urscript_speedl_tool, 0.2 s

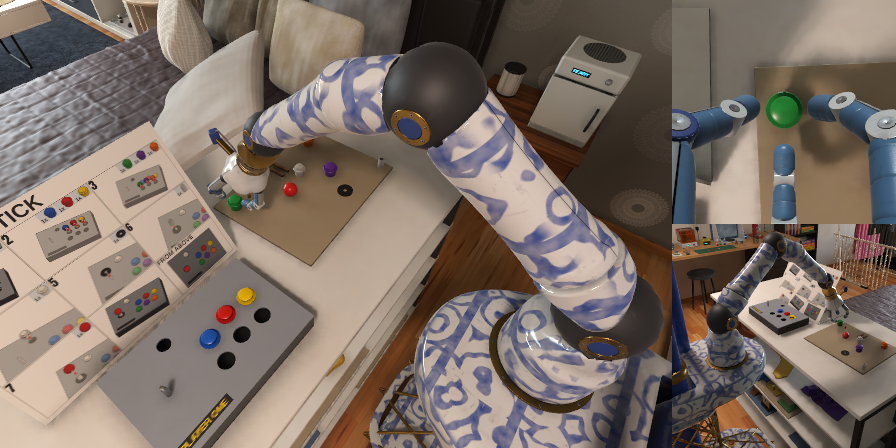R -201 618 567, -40 87 29, 86 25 45, 42, tips 0 -29 147, 25 14 146, -25 15 147. Base. Camera 1505, 2 79 62, 100 -3 0

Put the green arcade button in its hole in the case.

speedl(in_tool([-0.019, 0.013, 0.083, 0.00, 0.00, 0.00]), a=5)
rq_move(186)
set_thumb([0.000, 0.010, 0.000])
set_index([-0.012, -0.005, 0.000])
set_middle([0.009, -0.009, 0.000])
set_base([0.000, 0.000, 0.00])
